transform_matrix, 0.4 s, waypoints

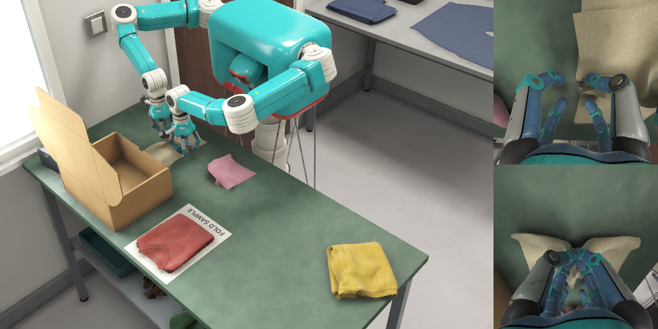R 396 -137 49, -1 7 -100, -79 61 5, 0, tips 0 -4 123, 4 0 124, 0 6 122, -10 0 124. L 385 -29 29, 1 3 -100, 76 -65 -1, 38, tips 0 26 123, 26 0 123, 0 -26 123, -26 0 123. Base. Camera 1237 1293 1257, -50 -58 -64, -74 67 -3
right matrix: -0.610 -0.793 -0.006 0.396 -0.791 0.608 0.071 -0.137 -0.053 0.048 -0.997 0.049; gripper: 0.000; thumb: 0.000 -0.004 0.123; index: 0.004 0.000 0.124; middle: 0.000 0.006 0.122; ring: -0.010 0.000 0.124
left matrix: 0.651 0.759 0.006 0.385 0.759 -0.650 0.028 -0.029 0.025 -0.013 -1.000 0.029; gripper: 0.038; thumb: 0.000 0.026 0.123; index: 0.026 0.000 0.123; middle: 0.000 -0.026 0.123; ring: -0.026 0.000 0.123
base: 0.000 0.000 0.000

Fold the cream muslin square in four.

right thumb: 0.000 0.027 0.095; index: -0.037 0.000 0.076; middle: 0.000 -0.031 0.082; ring: 0.033 0.000 0.080
left matrix: 0.651 0.759 0.007 0.385 0.759 -0.651 0.019 -0.030 0.019 -0.007 -1.000 0.015; index: 0.027 0.000 0.123
